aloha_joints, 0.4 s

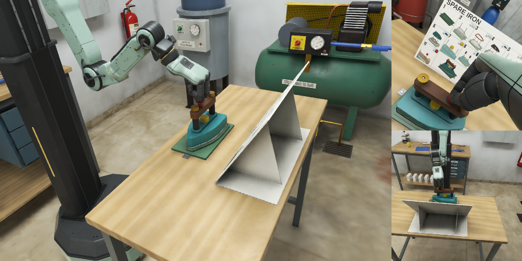R joints 20 14 113 11 -90 0, 617 -127 993, 5 15 -99, 97 -24 1, 0, tips 19 51 148, 22 63 150, 8 52 83, -13 48 74. Torso joints 709. Base. Camera 810 -1003 1433, -20 82 -54, 98 20 -7
[0.358, 0.246, 1.973, 0.195, -1.572, 0.003, 0.00, 0.019, 0.051, 0.148, 0.022, 0.063, 0.150, 0.008, 0.052, 0.083, -0.013, 0.048, 0.074, 0.709, 0.000, 0.000, 0.000]

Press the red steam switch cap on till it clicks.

[0.355, 0.263, 1.993, 0.191, -1.616, 0.012, 0.00, 0.020, 0.046, 0.148, 0.022, 0.066, 0.149, 0.008, 0.052, 0.089, -0.013, 0.048, 0.080, 0.709, 0.000, 0.000, 0.000]
